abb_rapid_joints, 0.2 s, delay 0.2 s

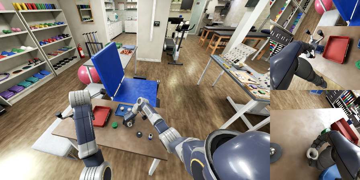R joints 16 38 -27 45 54 -81 -93, 530 -137 823, 0 0 -100, 1 100 0, 31, tips 16 22 124, 24 68 126, 7 69 126, -10 40 64, -21 39 58. L joints -40 43 27 94 -38 -97 17, 548 101 1078, 0 0 -100, -94 -34 0, 96, tips 15 12 123, 21 -106 124, 4 -106 125, -13 -107 122, -28 -104 102. Torso joints 686. Base. Camera 114 -30 1556, 71 -26 -65, -35 -94 0
T_ROB_R: MoveAbsJ [16.4,38.3,-26.5,45.3,53.6,-80.9,-93.0], vmax, fine, tool0;
T_ROB_R: g_MoveTo 31.2;
T_ROB_R: Set_thumb [15.5,22.2,124.4];
T_ROB_R: Set_index [23.7,68.0,125.6];
T_ROB_R: Set_middle [6.6,68.7,125.6];
T_ROB_R: Set_ring [-9.9,40.1,63.6];
T_ROB_R: Set_little [-21.1,39.0,57.5];
T_ROB_L: MoveAbsJ [-39.8,42.9,26.6,94.4,-37.8,-96.7,17.1], vmax, fine, tool0;
T_ROB_L: g_MoveTo 96.0;
T_ROB_L: Set_thumb [15.0,12.0,123.1];
T_ROB_L: Set_index [21.1,-105.7,124.2];
T_ROB_L: Set_middle [4.0,-106.2,125.3];
T_ROB_L: Set_ring [-12.5,-106.9,121.5];
T_ROB_L: Set_little [-28.2,-104.4,102.2];
Set_torso [686.0];
Set_base [0.0,0.0,0.0];

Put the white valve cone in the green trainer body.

T_ROB_R: MoveAbsJ [18.3,36.6,-26.1,52.6,52.2,-83.3,-87.0], vmax, fine, tool0;
T_ROB_R: g_MoveTo 16.0;
T_ROB_R: Set_thumb [16.3,35.6,121.7];
T_ROB_R: Set_index [22.7,61.0,123.6];
T_ROB_R: Set_middle [5.6,60.7,122.6];
T_ROB_R: Set_ring [-9.9,40.1,58.8];
T_ROB_R: Set_little [-21.0,39.8,54.0];
T_ROB_L: MoveAbsJ [-39.9,42.8,26.6,94.5,-37.8,-96.7,17.1], vmax, fine, tool0;
